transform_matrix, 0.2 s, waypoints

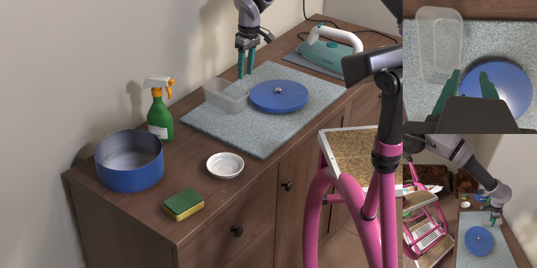R 782 319 120, -2 7 -100, 66 -75 -6, 34. Camera -859 541 1079, 81 -3 -59, -7 -100 -4
matrix: 0.752 0.658 -0.016 0.782 0.658 -0.750 0.069 0.319 0.034 -0.063 -0.997 0.120; gripper: 0.034

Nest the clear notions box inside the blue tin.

matrix: 0.753 0.656 -0.048 0.786 0.658 -0.750 0.067 0.348 0.008 -0.082 -0.997 0.119; gripper: 0.037
